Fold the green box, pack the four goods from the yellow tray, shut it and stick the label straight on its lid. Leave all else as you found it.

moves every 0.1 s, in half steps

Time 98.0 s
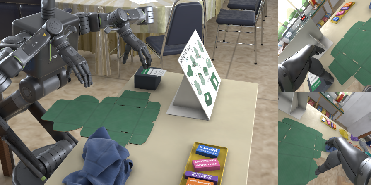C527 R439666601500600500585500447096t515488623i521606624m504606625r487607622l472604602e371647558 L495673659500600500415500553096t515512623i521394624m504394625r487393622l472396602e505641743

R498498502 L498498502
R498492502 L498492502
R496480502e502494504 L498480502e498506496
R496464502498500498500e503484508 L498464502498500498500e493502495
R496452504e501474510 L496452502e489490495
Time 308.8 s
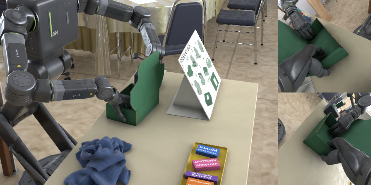C527 R486711601524597495541495591006t514539624i521559625m504560625r487562621l473561609e399649547 L507712647510599504547492588052t515487624i522420626m504420625r487419622l472417609e500642737

R553500470500478500500t501505498i499494498l500499500 L517506488502478498500i498498500
R550500473500480500500t502507498m500498500 L517506488502478500500
R546500475498480500500t502508498i499493498 L517506488500480500500
R538500480498484500500t502508497 L513506491500484498500i499498500
R531498485500488498500i500492497m500498499l500499500 L509506493502486498500
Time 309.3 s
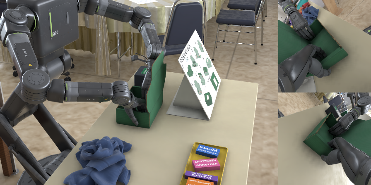C527 R498711594524597499524495597006t514539624i521559625m504560625r487562621l473560609e411650553 L511712644508600505531492595052t515487624i521420626m504420625r487419622l472417609e500642736

R517500492t501505499i500494498 Li499498499
R506500497500498500500t501504499i500495498 L502506500502496498500
R500498500t500502499i500498499m500499500
R500498502t500501499i500501500m500501500l500501500 Li500498500
Rt500500499i500501500m500502500r500501500l500502500
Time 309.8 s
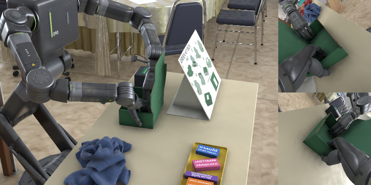C527 R501711593524597500521495598008t514537623i521560625m504560625r487562621l473560610e413651555 L512713643509599506527492596052t515487624i521420625m504420625r487419622l472417609e500642735

Rt500499500i499502500m500503500r500502500l500503500
R498496502t500498500i499503500m500503500r500503500l500503500 Li500498501
Rt500495500i500505500m500504500r500505500l500505500
Rt501488500i500507500m500507500r500508500l500508500
Rt501490501m500505500r500506500l500508500
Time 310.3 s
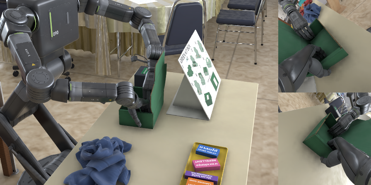C527 R501711593524597500521495598019t514531623i521566625m504566625r487568621l473567610e413650554 L512712643509599506527492596052t515487624i521420625m504420625r487419622l472417609e500642735

Rr500502500
Rr500499500
R496484502e499486492
R494466505 L498504504i500497501
R490448505 L499484512
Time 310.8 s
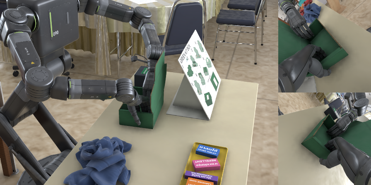C527 R500706594524597500521495598029t514525624i521568625m504569625r487570621l473572610e413648553 L512712643509599506527492596052t515487624i521419626m504420625r487419622l472417609e500642735

R482440506498500502500 L496458522
R476426504498500504500 L492432523496498496500i500501499e502464538
R472422505499500506500 L486422524491496493500i500502499
R478442504 L484416522487494489500
L482416520485494489500
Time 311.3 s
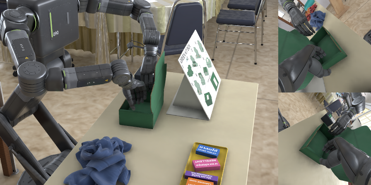C527 R495691595522598499521496598029t514525624i521568625m504569625r487570621l473572610e410641548 L510696649514599501524496597052t515487624i521419625m504420625r487419622l472417609e499634746

R498498500500500502500 L487442511489496493500
R500500500
L500496500
hold
hold
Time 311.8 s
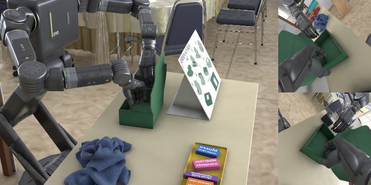C527 R495691595521598499521496598029t514525624i521568625m504569625r487570621l473572610e410640548 L509689650517599497523500597052t515487624i521419625m504420625r487419622l472417609e498632751

L496498500
R496498500
R496498500
R496498500
hold
hold
